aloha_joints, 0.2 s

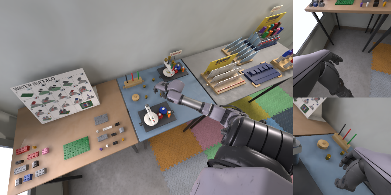R joints -17 41 101 25 -45 25, 418 -490 77, 4 2 -100, 98 -19 3, 36, tips 15 21 124, 23 72 126, 5 72 125, -11 40 66, -27 38 60. L joints -62 26 133 20 -56 35, 77 287 52, -41 -34 -84, -86 -17 49, 96, tips 15 12 123, 26 -105 124, 5 -106 125, -16 -106 122, -40 -102 103. Torso joints 540. Base. Head -53 60. Camera 200 -53 856, 30 -40 -87, -80 -60 0
[-1.084, 0.453, 2.321, 0.349, -0.971, 0.604, 1.00, 0.015, 0.012, 0.123, 0.026, -0.105, 0.124, 0.005, -0.106, 0.125, -0.016, -0.106, 0.122, -0.040, -0.102, 0.103, -0.291, 0.708, 1.755, 0.434, -0.778, 0.443, 0.37, 0.015, 0.021, 0.124, 0.023, 0.072, 0.126, 0.005, 0.072, 0.125, -0.011, 0.040, 0.066, -0.027, 0.038, 0.060, 0.540, 0.000, 0.000, 0.000, -0.922, 1.048]

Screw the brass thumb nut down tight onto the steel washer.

[-1.084, 0.453, 2.321, 0.348, -0.971, 0.604, 1.00, 0.015, 0.012, 0.123, 0.026, -0.105, 0.124, 0.005, -0.106, 0.125, -0.016, -0.106, 0.122, -0.040, -0.102, 0.103, -0.281, 0.730, 1.693, 0.485, -0.730, 0.383, 0.39, 0.015, 0.020, 0.125, 0.023, 0.073, 0.126, 0.005, 0.072, 0.125, -0.011, 0.040, 0.066, -0.027, 0.038, 0.060, 0.540, 0.000, 0.000, 0.000, -0.922, 1.048]
